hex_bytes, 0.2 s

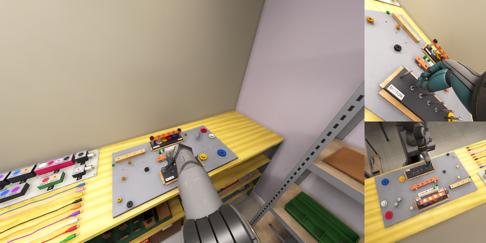R -56 538 403, 0 100 0, -44 0 90, 0, tips 13 34 104, 20 44 105, 5 44 105. Base. Camera 624, 0 55 83, 100 0 0

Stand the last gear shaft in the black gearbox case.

7CE7D3806800800800FFF800800800800800800800800800800800800
